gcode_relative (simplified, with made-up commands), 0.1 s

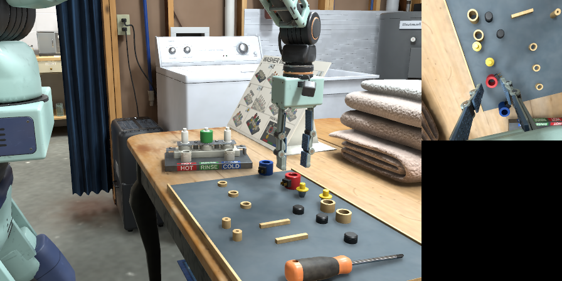R 601 39 837, -1 0 -100, -100 -4 1, 48. Camera 160 -765 1112, 28 93 -25, 96 -29 0

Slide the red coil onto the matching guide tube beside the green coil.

G91 G1 X0.0 Y0.0 Z-3.0
